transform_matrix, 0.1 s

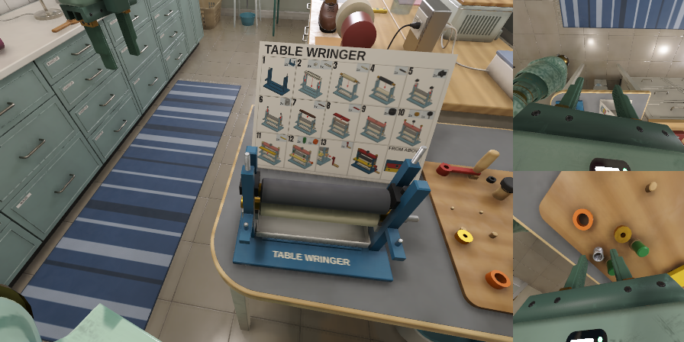R 488 -372 43, -1 0 -100, 97 -25 -1, 42. L 496 463 286, -1 1 -100, 100 5 0, 54. Base. Head 25 49. Camera 170 33 494, 60 28 -75, 42 -91 0
right matrix: 0.250 0.968 -0.009 0.488 0.968 -0.250 -0.005 -0.372 -0.007 -0.008 -1.000 0.043; gripper: 0.042
left matrix: -0.050 0.999 -0.005 0.496 0.999 0.050 0.009 0.463 0.009 -0.005 -1.000 0.286; gripper: 0.054
base: 0.000 0.000 0.000
head: 0.430 0.847

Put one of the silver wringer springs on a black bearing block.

right matrix: 0.250 0.968 -0.006 0.488 0.968 -0.250 -0.004 -0.372 -0.005 -0.005 -1.000 0.030
left matrix: -0.050 0.999 -0.005 0.496 0.999 0.050 0.009 0.463 0.009 -0.004 -1.000 0.286
